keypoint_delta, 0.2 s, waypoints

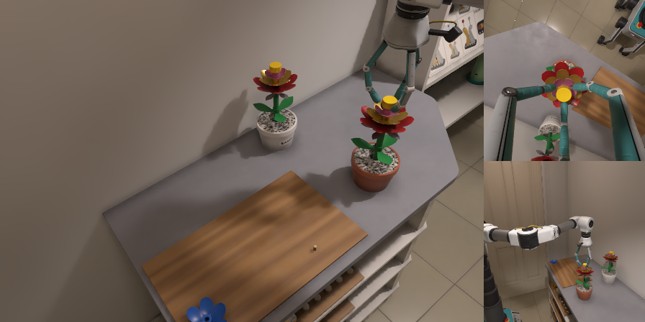R 290 541 694, 0 100 0, -80 0 -59, 38, tips 0 -25 199, 22 13 200, -22 13 200. Base. Camera 1593, -6 71 70, 100 8 0

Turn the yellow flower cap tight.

R500500499470499519529500486t500501500i500500500m500500500 B500500500
